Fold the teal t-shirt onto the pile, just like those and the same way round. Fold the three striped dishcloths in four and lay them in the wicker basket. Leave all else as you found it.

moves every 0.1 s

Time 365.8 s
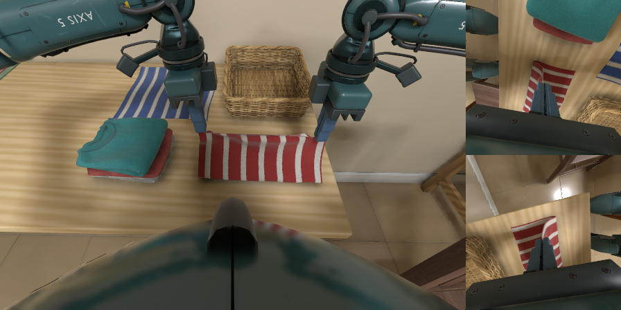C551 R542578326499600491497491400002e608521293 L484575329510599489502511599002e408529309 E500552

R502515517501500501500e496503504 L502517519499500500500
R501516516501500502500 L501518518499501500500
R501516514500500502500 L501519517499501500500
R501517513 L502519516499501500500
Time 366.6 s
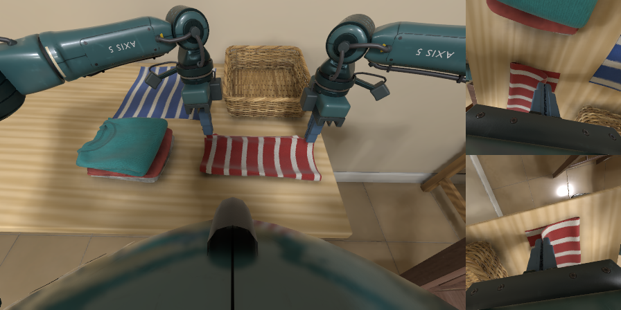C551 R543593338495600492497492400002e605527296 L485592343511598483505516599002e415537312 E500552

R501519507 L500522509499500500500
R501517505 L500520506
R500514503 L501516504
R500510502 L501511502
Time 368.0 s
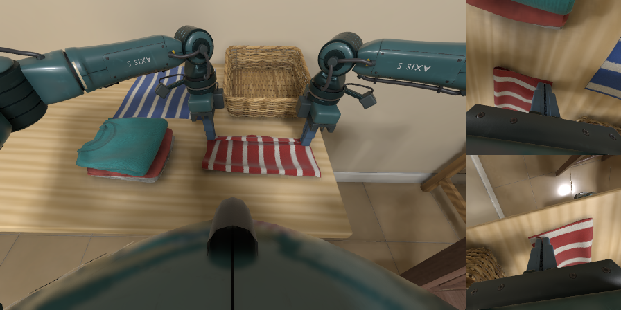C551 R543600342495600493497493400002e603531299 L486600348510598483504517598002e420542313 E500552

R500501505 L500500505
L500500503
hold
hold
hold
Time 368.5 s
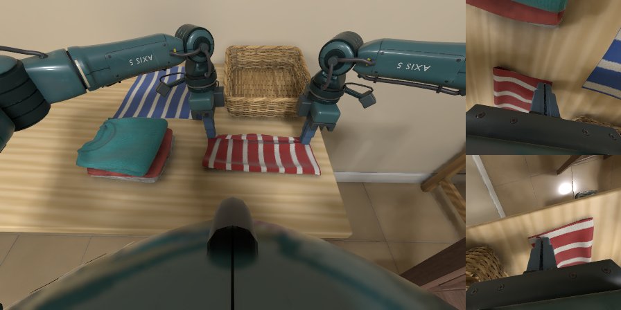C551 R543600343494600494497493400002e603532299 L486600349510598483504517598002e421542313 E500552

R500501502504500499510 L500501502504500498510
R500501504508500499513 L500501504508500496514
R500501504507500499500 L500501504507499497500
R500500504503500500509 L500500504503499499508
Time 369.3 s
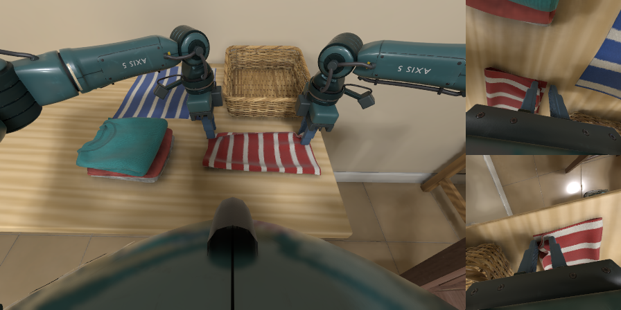C551 R543600346495600501497501400022e603531298 L486601352514599491504509600022e418542313 E500552

R500500507 L500500507
R500500507 L500500507
R500496507 L501496507
R500492508 L501492508
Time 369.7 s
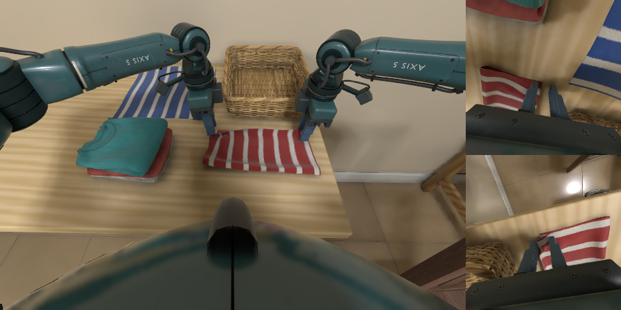C551 R543600349495600501497501400022e601531300 L486600355514599491504509600022e420541313 E500552

R500487507 L500487507
R500483506 L499483505
R500481503 L500481503
R500482502 L500482502
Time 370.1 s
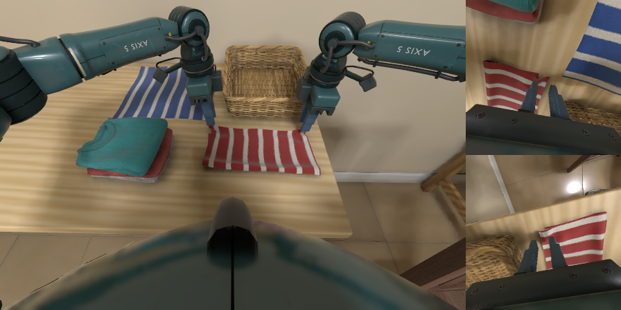C551 R543593352495600501497501400022e601529300 L486593357514599491504508600022e421538314 E500552

R500489501 L500489501
hold
hold
hold
R498499499500498500500 L498498499
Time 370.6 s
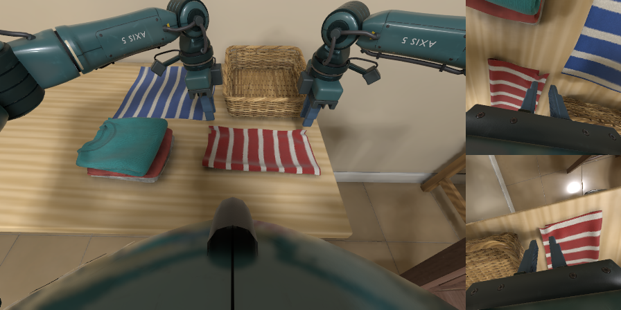C551 R543590352495600501497501400022e601528300 L486591357514599491504508600022e421537314 E500552

R496498498500496500500e498496501 L496495498
R494496496500494499500e499494500 L493492497
R493495495500492499503 L491490496501501499500
R491493494500490499500 L489487495
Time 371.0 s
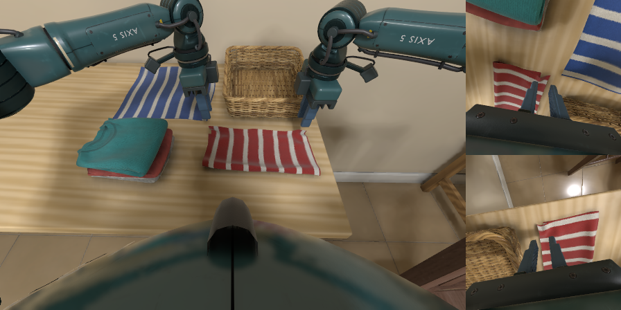C551 R541589350496600501506501400025e600526301 L483588356514599492505508600022e418536313 E500552

R489493493500488499500 L486485494501500500503
R487492492500487499500 L484484493
R486492492500486499500 L483484492501500500500
R485493492500486499500 L483484492
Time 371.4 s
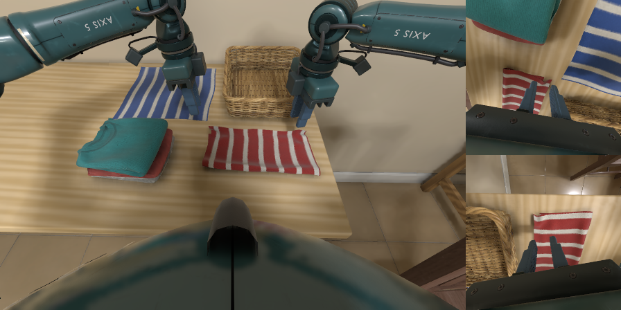C551 R536586347497600501524501403025e597525302 L477581353514599493505506600025e411533310 E500552

R485494493500486499504 L483484492501500500500
R484495493500486499500 L483486492
R484496493500485499504 L482487491501500500500
R484497493500485499500 L482488491501500500503
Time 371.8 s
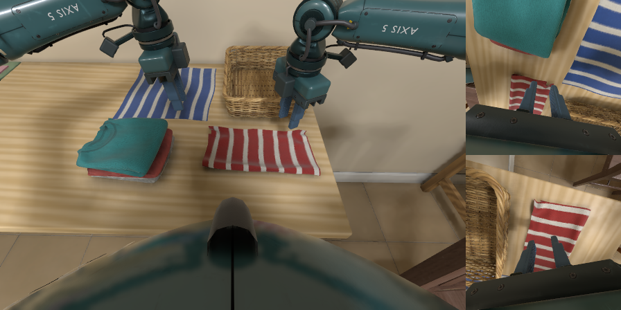C551 R529584344499600500545501410029e593524304 L469575350514599495505505600025e403530307 E500552

R484498494500486499500 L482488491
R483499495500486499500 L482490491500501500500
R483500496500486500500 L481491491501501500500
R483500496500486500500 L481491491
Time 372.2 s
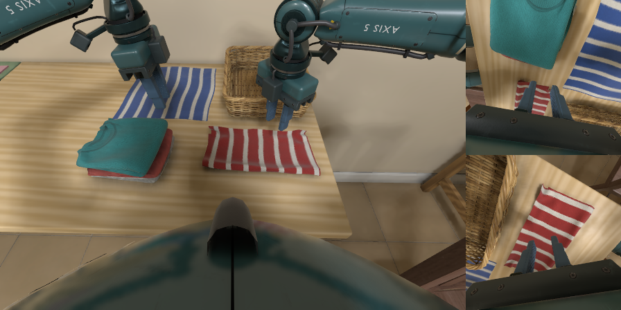C551 R522583342500600500562500422029e589524307 L462571346514599496505503600028e396529302 E500552

R483500496500486500500 L481491490e484494487
R483501496500486500500e485498506 L481492489
R482501496500485500500 L481492489500500500500
R482501497500485500500 L480492490
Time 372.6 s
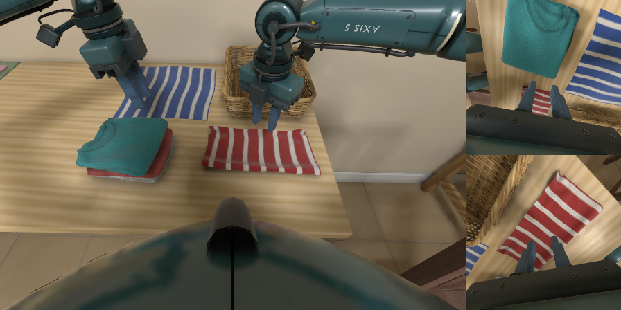C551 R514583340500600500578500437029e583523309 L453567341515599497505502600028e389527296 E500552

R481502497500486500500 L480493489501500500500
R480502498500486500500 L480493489
R479502498500486500500 L480493488
R479502498500486500500 L480494488
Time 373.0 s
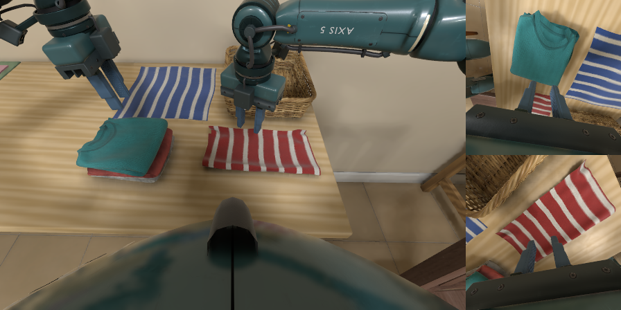C551 R506584339500600500589500455029e576524312 L445564337515599498505501600028e382527290 E500552

R478503497500486500500 L479495489
R477503497500486500500 L479495489501500500500
R476504497500486500500 L479495488
R475507497500486499500 L480496488
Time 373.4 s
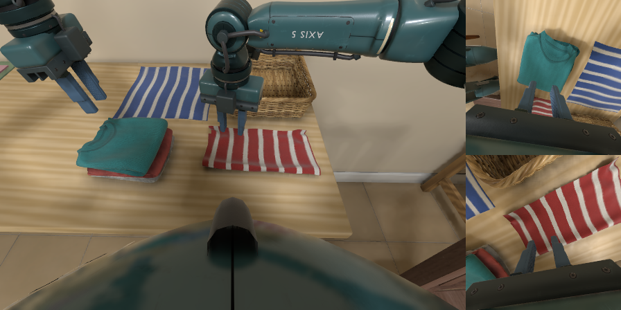C551 R496585338501600500597500474029e567525314 L436562332515599499505500600028e376527282 E500552

R474512498500488498500 L481497488
R477516498500490497500 L483498490
R480517498499492498500 L486499492
R484514499500494498500 L489499494
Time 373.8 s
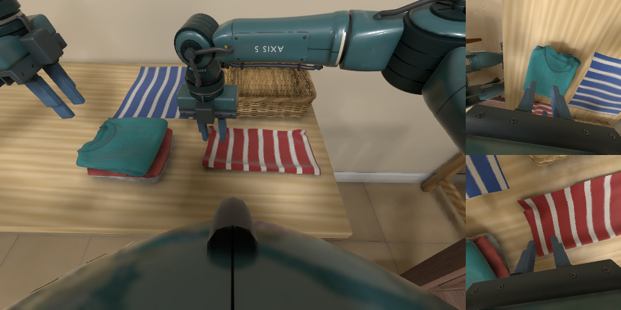C551 R486591337504600500599496490029e556528315 L429561328515599499505500600028e372528276 E500552

R488511500500496499500 L493499496
R494506499 L496500498501500500500
R498502500500499500500 L499500499
hold
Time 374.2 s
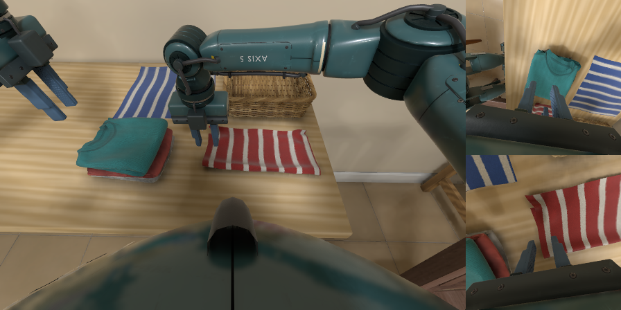C551 R483594337505600500600495494029e552530315 L427561327515599500505499600028e371528273 E500552

L500500500
hold
R501503501500501500500
R502508502500502499500
R503510502500502499500
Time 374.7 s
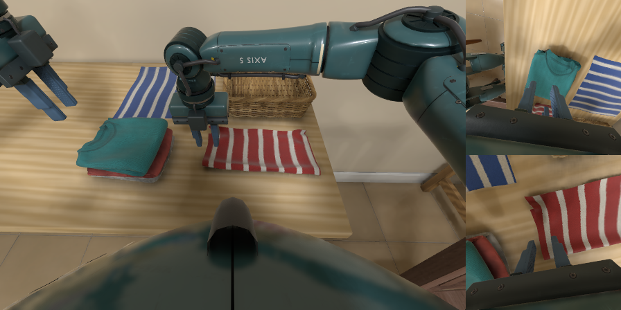C551 R483596338506600500600494493029e551531315 L427561327515599500505499600028e371528273 E500552

R503510501500502499503
R503510502
R502509502500501500500
R501506501500501500500
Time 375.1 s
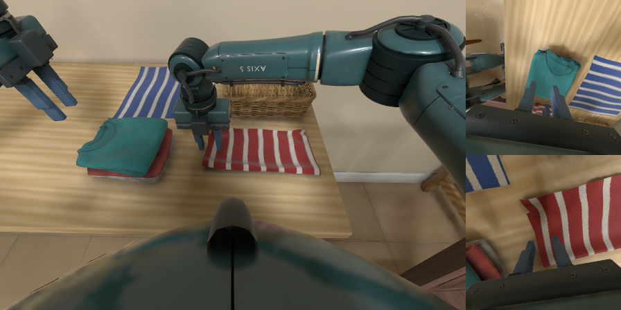C551 R484600338507600499599493491032e552533315 L427561327515599500505499600028e371528273 E500552

hold
hold
hold
R500501500
R500503500
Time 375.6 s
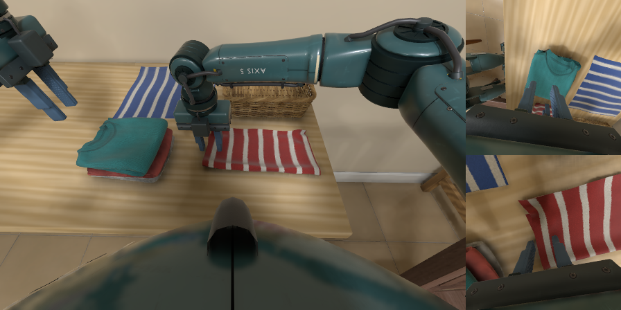C551 R485601338507600499599493490032e551533315 L427561327515599500505499600028e371528273 E500552

R500506500
R500507500
R500506500
R501505500
